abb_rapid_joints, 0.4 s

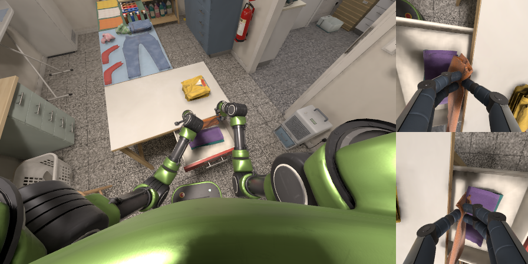R joints 6 0 110 25 -64 146, 563 -221 892, 21 5 -98, -89 -41 -21, 0, tips 0 -9 146, 12 8 146, -12 8 147. L joints -38 7 101 -39 -72 -129, 530 -18 891, 22 2 -98, 95 22 22, 1, tips 0 7 144, 12 -8 146, -12 -12 147. Torso joints 648. Base. Head -9 63. Camera 95 -11 1634, 45 -7 -89, -15 -99 0
T_ROB_R: MoveAbsJ [6.3,0.3,109.5,25.5,-63.8,146.4], vmax, fine, tool0;
T_ROB_R: g_MoveTo 0.2;
T_ROB_R: Set_thumb [0.0,-8.9,146.1];
T_ROB_R: Set_index [11.5,8.5,146.1];
T_ROB_R: Set_middle [-11.5,8.3,147.2];
T_ROB_L: MoveAbsJ [-37.8,7.0,101.2,-38.9,-72.1,-129.1], vmax, fine, tool0;
T_ROB_L: g_MoveTo 0.8;
T_ROB_L: Set_thumb [0.0,7.5,144.0];
T_ROB_L: Set_index [11.5,-8.4,145.7];
T_ROB_L: Set_middle [-11.5,-12.5,146.7];
Set_torso [648.4];
Set_base [0.0,0.0,0.0];
Set_head [-8.7,63.0];

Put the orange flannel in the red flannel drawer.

T_ROB_R: MoveAbsJ [6.4,-0.9,106.5,27.1,-58.6,143.3], vmax, fine, tool0;
T_ROB_R: g_MoveTo 0.0;
T_ROB_R: Set_thumb [0.0,20.2,128.7];
T_ROB_R: Set_index [11.5,-12.2,135.8];
T_ROB_R: Set_middle [-11.5,-15.2,135.6];
T_ROB_L: MoveAbsJ [-37.8,6.5,98.0,-40.8,-68.4,-126.1], vmax, fine, tool0;
T_ROB_L: g_MoveTo 0.0;
T_ROB_L: Set_thumb [0.0,-17.1,129.7];
T_ROB_L: Set_index [11.5,12.1,135.9];
T_ROB_L: Set_middle [-11.5,9.0,136.0];
Set_base [0.0,-0.1,0.0];
